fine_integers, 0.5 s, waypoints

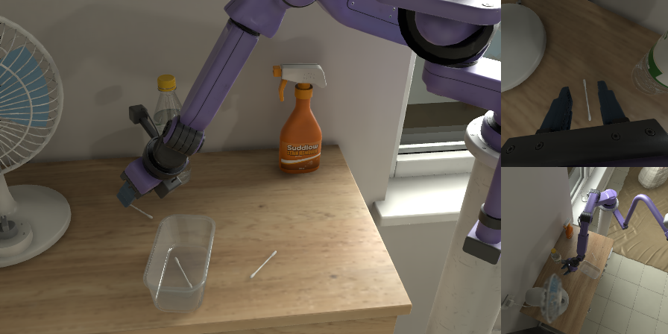R 518 354 45, 63 -1 -78, -1 -100 1, 40. Camera -112 820 624, 51 -64 -57, -78 -62 0
51823,35385,4470,29546,-64,10460,4002

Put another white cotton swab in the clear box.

51960,35367,1817,29604,-211,10368,2402
